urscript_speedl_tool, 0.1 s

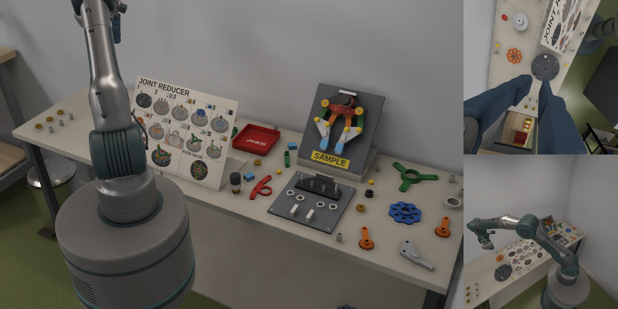R -453 681 1608, 0 100 1, -48 1 -88, 17. Base. Camera 1911, -3 59 81, 100 5 0

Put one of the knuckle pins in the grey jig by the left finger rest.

speedl(in_tool([0.130, 0.209, -0.005, 0.00, -0.02, -0.24]), a=5)
rq_move(207)
set_base([0.000, 0.000, 0.00])
